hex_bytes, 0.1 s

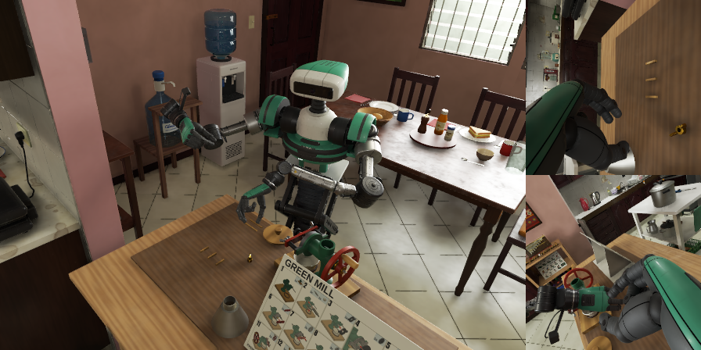R -163 616 1230, 88 46 -10, -9 -6 -99, 12, tips 15 28 124, 16 66 125, 6 43 74, -10 40 66, -22 39 59. L -10 847 1073, -3 83 -56, 100 1 -5, 32, tips 15 -23 124, 23 -71 126, 6 -70 125, -10 -40 66, -21 -39 59. Base. Camera 1026, 2 52 85, 100 -4 0

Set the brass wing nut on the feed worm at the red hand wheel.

800800800800800800DF68008008008008008008008008008008008008008008007FF7F880C800800800A9B800800800800800800800800800800800800800800800800800800
